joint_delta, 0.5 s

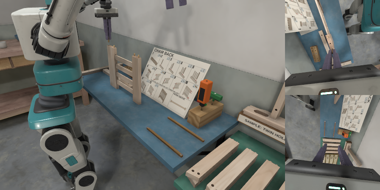R joints 152 41 -118 72 -64 114 -79, 447 -350 540, 17 -14 -98, 96 23 14, 48. L joints 116 58 -86 120 -64 105 -19, 343 239 329, -1 0 -100, -100 -8 1, 6. Torso joints 398. Base. Camera 97 -910 563, 34 81 -49, 92 -38 1

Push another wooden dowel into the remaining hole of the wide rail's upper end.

L481508493517480482502494 B500500500
